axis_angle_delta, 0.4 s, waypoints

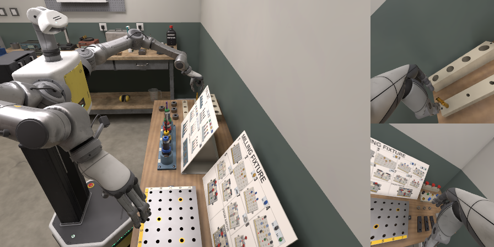R 412 -617 294, 0 0 -100, 81 -59 0, 104, tips 9 -10 133, 25 112 135, 7 113 135, -11 113 131. L 750 438 105, 6 1 -100, -100 -5 -6, 19, tips 15 -26 134, 17 -76 136, 7 -47 80, -11 -44 71. Base. Camera 524 -953 735, 8 83 -55, 100 -10 0

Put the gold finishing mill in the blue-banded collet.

right position: 0.0 0.0 0.0
left position: 0.1 0.0 -3.2; gripper: 1.0; thumb: 0.1 -0.6 0.0; index: 0.0 0.9 0.0; middle: 0.0 0.0 0.0; ring: 0.0 0.0 0.0
base: 0.0 0.0 0.0
